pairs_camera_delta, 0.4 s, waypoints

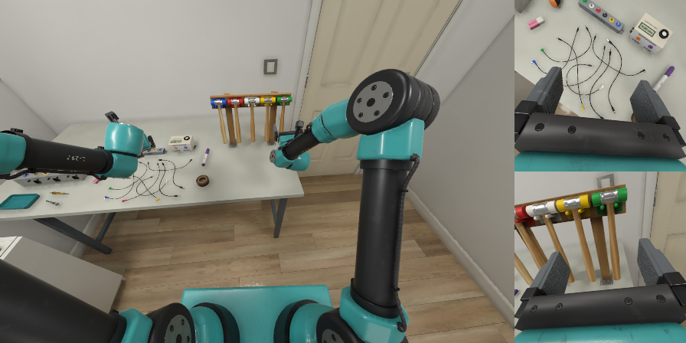R 131 -200 785, -14 -82 55, 99 -12 7, 94. L -458 -91 653, -45 0 89, 83 -36 42, 94. Camera 680, 0 -67 -74

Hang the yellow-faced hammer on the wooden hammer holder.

R: position x=+3 y=+3 z=-3 rotation rx=-0.5 ry=+0.2 rz=-0.2 | L: position x=+0 y=+0 z=+0
